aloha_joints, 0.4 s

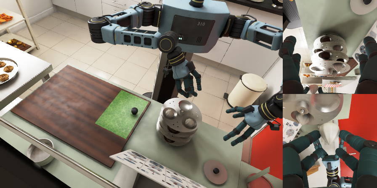R joints 91 45 -79 120 -97 57 109, 465 9 250, 35 61 -71, -87 50 0, 30, tips 19 -23 131, 19 23 131, -19 19 130, -19 -19 130. L joints 111 33 -117 66 -46 79 9, 566 172 190, -10 -37 -92, 97 -26 0, 112, tips 19 66 131, 19 -66 131, -19 -66 131, -19 66 131. Torso joints 658. Base. Camera 973 -187 776, -65 -1 -76, -12 99 9
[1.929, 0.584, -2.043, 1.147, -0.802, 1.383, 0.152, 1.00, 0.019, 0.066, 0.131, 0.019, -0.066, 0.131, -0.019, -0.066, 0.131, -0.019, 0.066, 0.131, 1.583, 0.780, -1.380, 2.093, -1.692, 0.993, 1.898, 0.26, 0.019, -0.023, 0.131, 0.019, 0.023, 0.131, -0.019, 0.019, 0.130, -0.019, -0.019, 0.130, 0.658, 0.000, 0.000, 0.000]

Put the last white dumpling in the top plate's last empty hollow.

[1.929, 0.586, -2.043, 1.150, -0.802, 1.382, 0.153, 1.00, 0.019, 0.066, 0.131, 0.019, -0.066, 0.131, -0.019, -0.066, 0.131, -0.019, 0.066, 0.131, 1.463, 0.767, -1.454, 2.071, -1.843, 0.890, 1.894, 0.13, 0.019, -0.021, 0.131, 0.019, 0.019, 0.130, -0.019, 0.019, 0.130, -0.019, -0.019, 0.130, 0.658, 0.000, 0.000, 0.000]
